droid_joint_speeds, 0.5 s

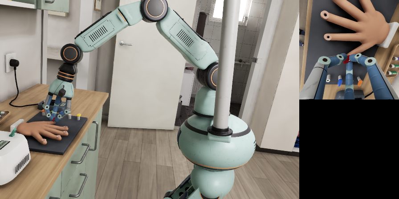R joints -30 41 85 8 36 18, 514 344 42, 11 23 -97, 99 7 13, 9, tips 0 -14 146, 8 4 145, -12 8 147. Torso joints 288. Camera -67 1115 431, 26 -92 -28, -94 -30 14

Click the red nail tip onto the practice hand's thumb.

[0.00, 0.01, 0.00, 0.00, -0.01, 0.00, 1.00, 0.000, 0.000, 0.000, 0.002, 0.002, 0.002, -0.002, 0.000, 0.000, 0.000]
